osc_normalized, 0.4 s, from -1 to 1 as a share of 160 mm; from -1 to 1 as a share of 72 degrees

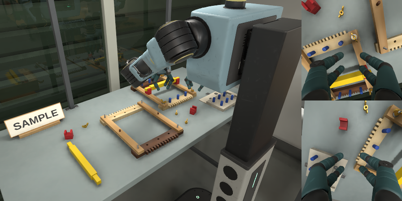R 307 -193 107, 0 1 -100, 92 39 0, 37, tips 19 -27 131, 19 27 131, -19 26 131, -19 -27 131. L 427 -58 107, 0 1 -100, 38 92 1, 36, tips 19 26 131, 19 -26 131, -19 -26 131, -19 26 131. Base. Camera -344 686 641, 65 -56 -50, -65 -76 1

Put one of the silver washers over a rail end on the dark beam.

[0.000, 0.002, 0.003, 0.000, 0.000, 0.000, 0.35, 0.000, 0.000, 0.000, 0.000, 0.000, 0.000, 0.000, 0.000, 0.000, 0.000, 0.000, 0.000, 0.000, 0.000, 0.000, 0.000, 0.000, 0.000, 0.21, 0.000, 0.043, 0.012, 0.000, -0.047, 0.013, 0.000, -0.043, 0.013, 0.000, 0.044, 0.006, 0.000, 0.000, 0.000]
